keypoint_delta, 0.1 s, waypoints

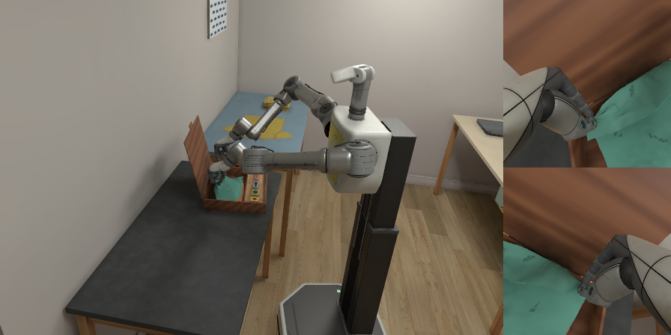R -120 984 1934, -1 99 -12, -100 0 5, 0, tips 18 44 133, 18 59 134, 7 48 68, -11 47 60. L -128 1002 1732, 1 99 12, 100 0 -6, 0, tips 17 -42 133, 18 -58 134, 7 -49 68, -11 -47 60. Base. Camera 1118, 2 46 89, 100 -4 0

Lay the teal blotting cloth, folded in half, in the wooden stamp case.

R534513498500499500500499500t501512495i502488495m500500500r500500500 L534501498504500501495500501t501487495i503512495m500501500r500500500 B500500500
